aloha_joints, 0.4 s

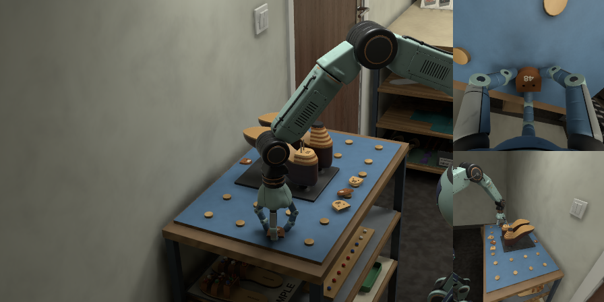R joints -39 52 83 -5 41 -127, 442 372 28, 0 0 -100, -98 17 0, 44, tips 0 -30 146, 26 14 146, -26 15 146. Torso joints 309. Base. Camera -188 1582 1001, 47 -75 -47, -86 -50 -7
[-0.681, 0.905, 1.451, -0.088, 0.715, -2.222, 0.31, 0.000, -0.030, 0.146, 0.026, 0.014, 0.146, -0.026, 0.015, 0.146, 0.309, 0.000, 0.000, 0.000]

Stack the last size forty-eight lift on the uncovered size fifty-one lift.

[-0.682, 0.897, 1.453, -0.088, 0.720, -2.222, 0.20, 0.000, -0.020, 0.143, 0.012, 0.007, 0.141, -0.013, 0.008, 0.141, 0.309, 0.000, 0.000, 0.000]
